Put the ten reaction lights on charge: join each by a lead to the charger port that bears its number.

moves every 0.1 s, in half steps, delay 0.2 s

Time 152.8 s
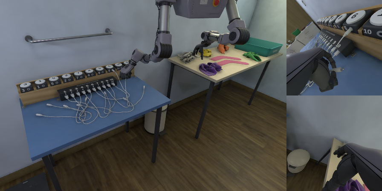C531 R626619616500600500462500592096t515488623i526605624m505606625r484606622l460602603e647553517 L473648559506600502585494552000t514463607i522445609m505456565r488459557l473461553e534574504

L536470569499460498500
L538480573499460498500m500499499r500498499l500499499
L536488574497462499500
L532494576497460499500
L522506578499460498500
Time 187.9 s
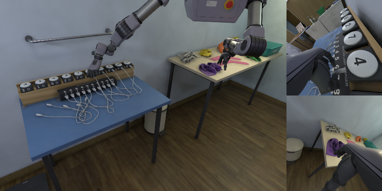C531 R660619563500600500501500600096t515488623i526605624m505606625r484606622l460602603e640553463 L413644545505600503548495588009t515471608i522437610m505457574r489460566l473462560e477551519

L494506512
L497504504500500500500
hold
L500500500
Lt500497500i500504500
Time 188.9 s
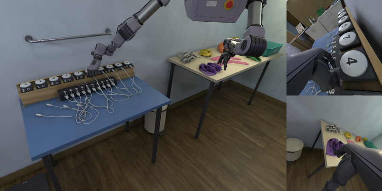C531 R660619563500600500501500600096t515488623i526605624m505606625r484606622l460602603e640553463 L411645547505600504548495588002t516467608i522443610m505457574r489460566l473462560e478554524

Lt501489494i499511492m500500497r500500497l500500497
Lt503481489i499516487
Li499515489m500500497r500500497
Lt504481491i499517488m500500497r500500497l500500498
Lm500500497l500500498
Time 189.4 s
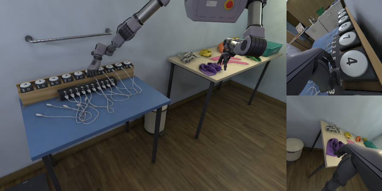C531 R660619563500600500501500600096t515488623i526605624m505606625r484606622l460602603e640553463 L411645547505600504548495588000t514464606i522445608m505457571r489460563l473462557e478554524

Lm500500497r500500497l500500498
Li499518488m500500497r500499497l500500498
hold
Lt505483491m500500497r500499497l500499498
hold
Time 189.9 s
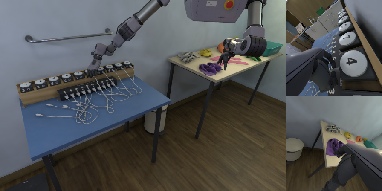C531 R660619563500600500501500600096t515488623i526605624m505606625r484606622l460602603e640553463 L411645547505600504548495588000t514463607i522445609m505456567r488459558l473462554e478554524

hold
L500500500i499518487m500499498r500499499l500499498
L499498503
L498498505
L495496509
L493496512
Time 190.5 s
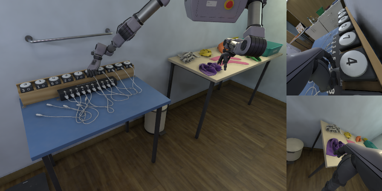C531 R660619563500600500501500600096t515488623i526605624m505606625r484606622l460602603e640553463 L411645547505600503548495588000t514464607i522445609m505456563r488457556l472461551e478554525

L492496515
L492494520
L489494523
L487494524
L487494524
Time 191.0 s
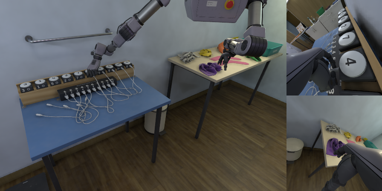C531 R660619562500600500501500600096t515488623i526605624m505606625r484606622l460602603e640553463 L411645548506600503547495588000t512462607i522445609m505455563r488457556l472461551e479554528

L489492523
hold
hold
Lt510485492i499519486l500499500
Lt507488494i499515490
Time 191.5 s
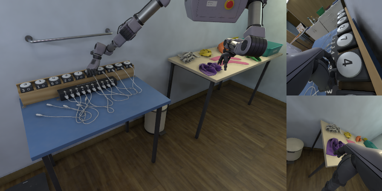C531 R660619562500600500501500600096t515488623i526605624m505606625r484606622l460602603e640553463 L410645549505600503547495588000t511462606i522445609m505455563r488457556l472461551e479555530

L494496512t503496498i500506497
L496498506t499500500i500500501l500501500
L501500502t500501500i500499500
L503500496
Lt501501500i500500499
L504496494t500503500i500498500
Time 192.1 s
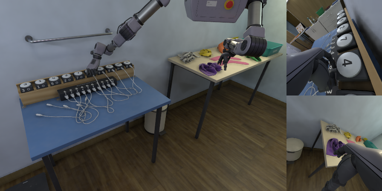C531 R660619563500600500501500600096t515488623i526605624m505606625r484606622l460602603e640553463 L410645549505600504548494588000t510463607i522443610m505455563r488457556l472461551e479554528

L513480480t502508500i501492499m500501503r500501503l500501502
L526464461t503508501i501491499m500500506r500502506l500501504
L542468440t504505501i501495500m500500506r500503507l500501506
L556482424m500500506r500501506l500501505
L564494416m500501505r500500504l500501504
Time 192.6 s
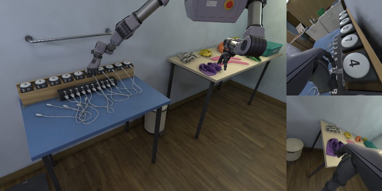C531 R660619563500600500501500600096t515488623i526605624m505606625r484606622l460602603e640553463 L413640544504600504548495588010t513471607i523435609m505456567r488459560l473462554e472544511

L564498416t501500501i500501500m500501504r500500503l500500503
L556500426l500500502
L546500438
L526500463
L509500487
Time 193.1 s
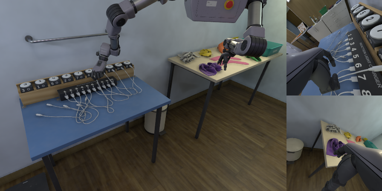C531 R660619563500600500501500600096t515488623i526605624m505606625r484606622l460602603e640553463 L428638524504600504548495587010t515472609i522436609m505457574r489460566l473462559e466525497

hold
hold
hold
B501505503
B502514509
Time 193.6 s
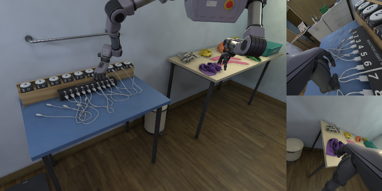C531 R660619563500600500501500600096t515488623i526605624m505606625r484606622l460602603e640553463 L430638520505600504548494588010t516472609i522436609m505457574r489460566l473462559e466524497

B502525516
B503536522
B504545527
L498498501 B505552532
B506559536
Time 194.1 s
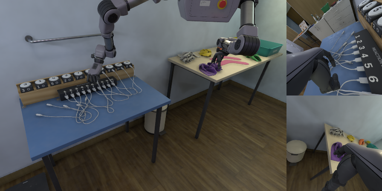C531 R643619568500600500495500600096t515488623i526605624m505606625r484606622l460602603e629553467 L416639512504600504543494590010t516472609i522436609m505457574r489460566l473462559e453524490

B506564539
B506568541
B505570543
B505569543
B505569543
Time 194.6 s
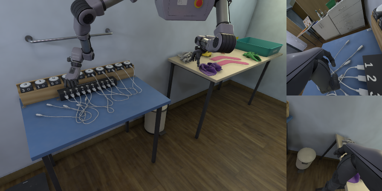C531 R601619576500600500481500598096t515488623i526605624m505606625r484606622l460602603e602553475 L385638488504600505529494595010t516472609i522436609m505457574r489460566l473462559e424524472

B506565539
B506560537
B505554533
B504548530
B503538524
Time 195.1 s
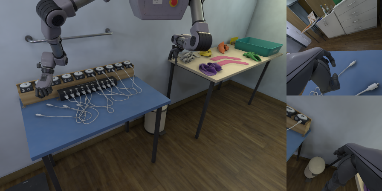C531 R559619579500600500467500594096t515488623i526605624m505606625r484606622l460602603e574553478 L358638460503600505515494599010t516472609i522436609m505457574r489460566l473462559e399524450

B503528518
B502519511
B501509505
hold
hold
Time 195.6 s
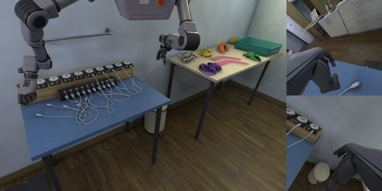C531 R541619577500600500462500592096t515488623i526605624m505606625r484606622l460602603e563553478 L347638447503600505509494599010t516472609i522436609m505457574r489460566l473462559e389524440

hold
hold
hold
hold
L523502520500508500500t500497500i500503500
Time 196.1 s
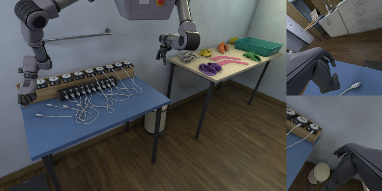C531 R542619577500600500462500592096t515488623i526605624m505606625r484606622l460602603e563553478 L348638448503600505509494599010t516472609i522436609m505457574r489460566l473462559e390524440

L546504540500518500500t501496499i500504499
L566508559502526499500t500499500i500501500
L573510564502528499500t500499499i500502499
L576510570502530499500t500494497i499506497m500500498r500499498l500500498
L578510569502532499500t500501500i500501500m500500501r500499500l500500501
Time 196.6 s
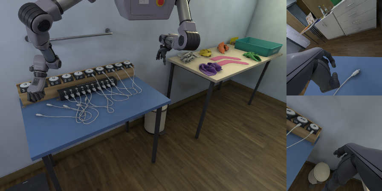C531 R542619577500600500462500592096t515488623i526605624m505606625r484606622l460602603e563553478 L360640458504600505526494596006t516469608i522439609m505457574r489460566l473462559e398530436

L579510571502532499500t500501501i500498501r500500501l500500501
L579510571502530499500l500500501
L580510573502530499500i500498501
L577510572502532499500
L579510571502532499500
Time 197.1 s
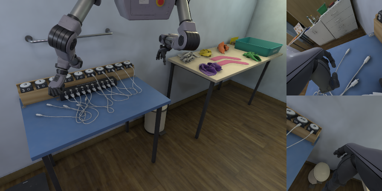C531 R542619577500600500462500592096t515488623i526605624m505606625r484606622l460602603e563553478 L383642479507600504554492584006t516469608i522439609m505457575r489460566l473463560e424549435

L578514569500530500500
L574526566500530500500
L568542563502532499500
L551564546502530499500
L534580530502528499500
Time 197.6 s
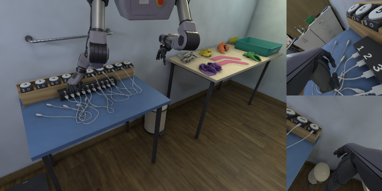C531 R542619578500600500462500592096t515488623i526605624m505606625r484606622l460602603e563553478 L400647494509600502573492567006t516469608i522439609m505457575r489460566l473463560e456564447

L519576515502522499500
L510560506502516499500
L503532501502508499500
L500510500
hold
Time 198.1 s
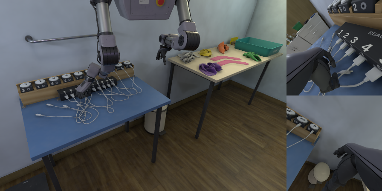C531 R542619577500600500462500592096t515488623i526605624m505606625r484606622l460602603e563553478 L406664499510599501584491553006t516469608i522439609m505457575r489460566l473463560e461568456

hold
L495504498501502502500t500498500i500502500
L488508499501504502500t500497499i500502499m500500499r500500499
L490516498t500498500i500501500
L496524500
L500520500
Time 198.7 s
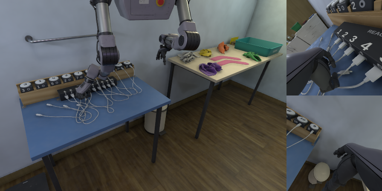C531 R542619577500600500462500592096t515488623i526605624m505606625r484606622l460602603e563553478 L404665499510600502585491551003t516467608i522440609m505457574r489460566l473463560e460569456

L502512499m500500501r500500501
L506508499
L509510500i500500501
L507512501t500501500
L504514500t500502501
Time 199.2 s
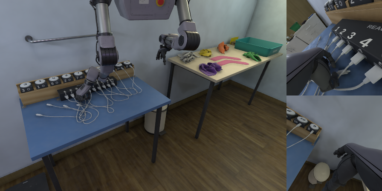C531 R542619577500600500462500592096t515488623i526605624m505606625r484606622l460602603e563553478 L405669499509600502585491551002t516466608i522440609m505457575r489460566l473463560e460570458

L503512501t500503502
L502508499
hold
hold
Li500498502
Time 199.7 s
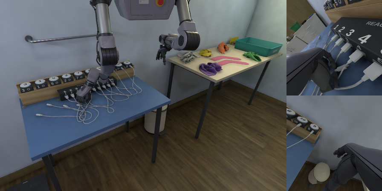C531 R542619577500600500462500592096t515488623i526605624m505606625r484606622l460602603e563553478 L405670499509600502585492551003t515467608i522442609m505457575r489460566l473463560e460570459

hold
Li500497502
L502502499
L499498498
L497498504501490497500t500499500i500497502
L497500508502480499500t500498500i500501501
L497506508500482500500t500494500i499505500
L500508504i499506499
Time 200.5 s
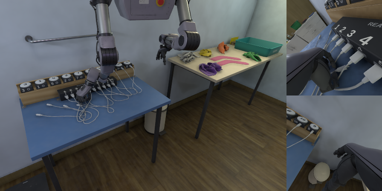C531 R542619577500600500462500592096t515488623i526605624m505606625r484606622l460602603e563553478 L405670500509600503581491557003t515467609i522440610m505457575r489460566l473463560e459571459

L501508502i499505500
Lt500497500i499505500
Lt501500499i500501500m500500499r500500499
Lt501495497i500505498m500500498r500500498l500500498
Lt502491495i500508495m500500497r500500497
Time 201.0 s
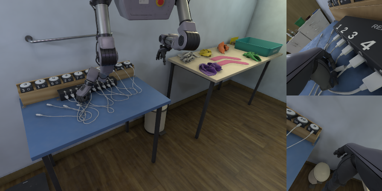C531 R542619577500600500462500592096t515488623i526605624m505606625r484606622l460602603e563553478 L404670500509600503579491560000t515463609i521446609m505457575r489460566l473463560e459571461

L505504502502498499500m500500497r500500497l500500497
L506500499502488499500m500500497r500500497
L507494497499476498500m500500497r500500497l500500498
L505488493499468498500m500500497r500500497l500500498
L504480489500466500500t502492496m500500497r500500497l500500498
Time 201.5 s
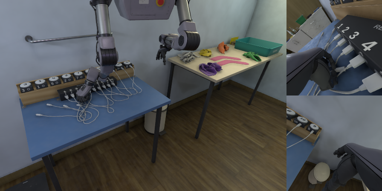C531 R542619578500600500462500592096t515488623i526605624m505606625r484606622l460602603e563553478 L405670500509600504574491567000t515461608i521447608m505457570r489460562l473462556e459572461

L504460489500476500500m500500497r500499497l500500498
L503440496499486498500
L501420515499488498500i499507496m500500497r500499498l500499498
L496412538499486498500
L493424568497484499500
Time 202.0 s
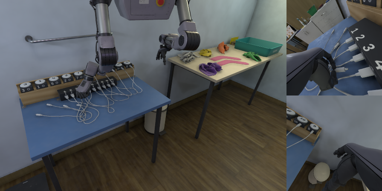C531 R542619577500600500462500592096t515488623i526605624m505606625r484606622l460602603e563553478 L406655500508599506557490581000t514461608i521447608m505457565r488459557l473462553e459570457

L487442588497482499500m500499498r500499499l500499499
L481466603499482498500
L475484599499484498500
L472496580497490499500m500499500r500499499l500499499
L473502555498494501500
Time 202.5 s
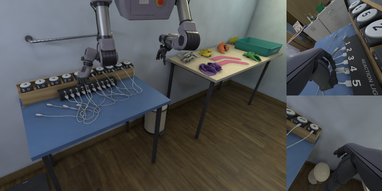C531 R542619577500600500462500592096t515488623i526605624m505606625r484606622l460602603e563553478 L402644521508599506545491589000t514461608i521447608m505456563r488458556l472461552e455577475

L484502526500498500500
L494500510
hold
hold
hold
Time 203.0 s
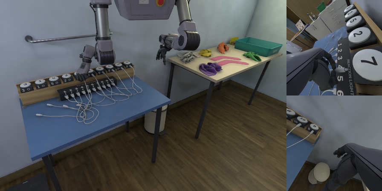C531 R542619577500600500462500592096t515488623i526605624m505606625r484606622l460602603e563553478 L398644528508599506543491590000t514461608i521448608m505455563r488457556l472460551e452579482

hold
L496502506
L494504514500502500500
L490502516
L491500513
L492500511
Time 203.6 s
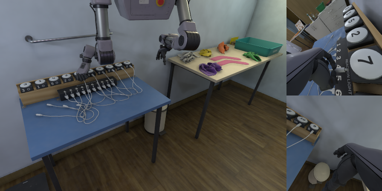C531 R542619578500600500462500592096t515488623i526605624m505606625r484606622l460602603e563553478 L397645530508599506544491589000t514461608i521448608m505455563r488457556l472460551e451580484

L493500512
L493498512
L491496513
L489496514
L488496517t503494497i499506497
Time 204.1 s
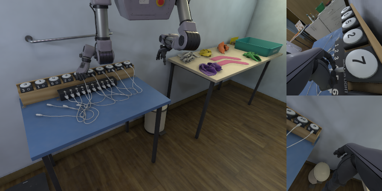C531 R542619577500600500461500592096t515488623i526605624m505606625r484606622l460602603e563553478 L396645532508599505544491590000t513460607i521447609m505455563r488457556l472460551e449580487

L489496519t503496499i500505498m500500501r500500501l500500501
L487494520t503496498i499506497r500501502
L486494522t503495498i499508496
L484494523t503494497i499509495
L484494523
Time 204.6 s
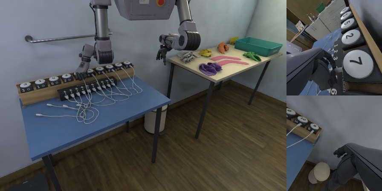C531 R542619577500600500461500592096t515488623i526605624m505606625r484606622l460602603e563553478 L395645533509599505543492590000t513459608i522446610m505455564r488458557l472460552e448580489

Lt504493496i499510494r500499499
hold
hold
L493498512t502497498i499505497
L496498506t500501500i500501500r500501501
L498500501i500499500
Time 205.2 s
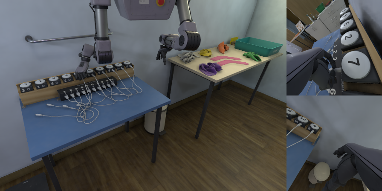C531 R542619577500600500462500592096t515488623i526605624m505606625r484606622l460602603e563553478 L395645534509599505543492590000t512459607i522446610m505455564r488457557l472460552e447580489

L501500497t500501500
L501500497t500501500i500499500
L504498494t500502500i500499500
L512484479t501506500i501495500
L520472459500496500500t502508500i501494499m500501505r500501504l500501504
